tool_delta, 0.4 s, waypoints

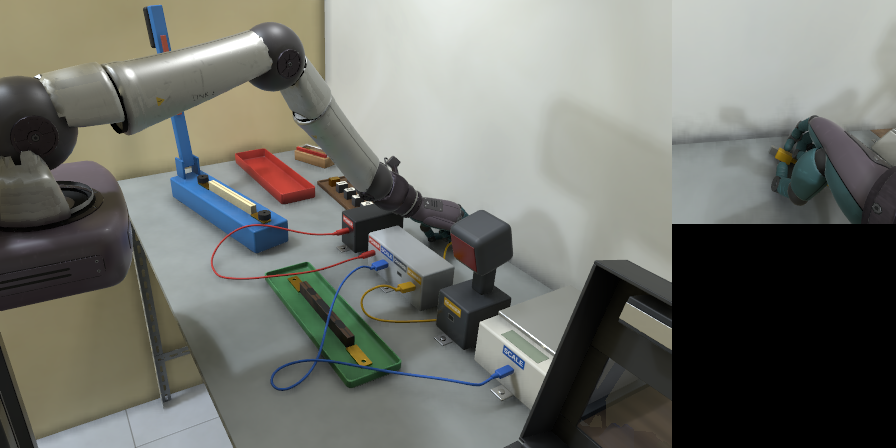R 247 576 1053, 32 92 24, 94 -28 -18, 9, tips 17 30 106, 18 64 107, 6 44 74, -10 40 66, -21 39 60. Base. Camera 583, 0 46 89, 100 0 0

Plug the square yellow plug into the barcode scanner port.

R499500502500500500499t500500500i499500501m500500499r500500500l500500500 B500500500
